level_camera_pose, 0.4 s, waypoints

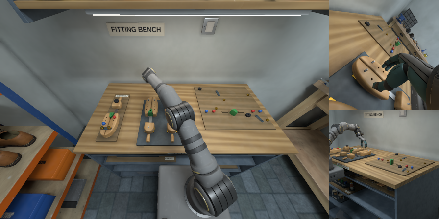R 27 527 536, 1 100 -3, 100 -1 -1, 46, tips 12 9 104, 17 68 105, 3 69 105. Base. Head 0 49. Camera 622, 0 76 65, 100 0 0
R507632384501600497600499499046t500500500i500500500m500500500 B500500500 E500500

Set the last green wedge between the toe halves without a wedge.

R528628382501600498600499507038t500506500i500495500m500496500
